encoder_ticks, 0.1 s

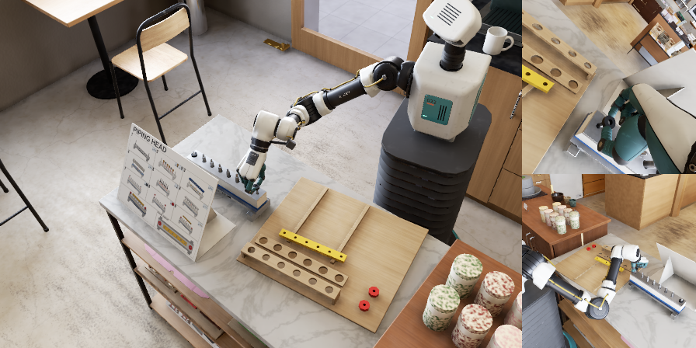R joints 25 52 109 47 -85 17, 518 -439 924, 1 0 -100, 100 -5 1, 8, tips 18 31 106, 18 62 107, 6 45 65, -10 42 57, -21 41 52. Torso joints 264. Base. Camera 1431 194 2160, -57 -38 -73, -50 86 -6
2337,2638,3292,2580,1083,2245,8,18,31,106,18,62,107,6,45,65,-10,42,57,-21,41,52,264,0,0,2048

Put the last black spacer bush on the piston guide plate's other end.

2334,2628,3290,2568,1085,2240,4,18,32,105,18,58,106,6,44,65,-10,43,57,-21,41,52,264,0,0,2048
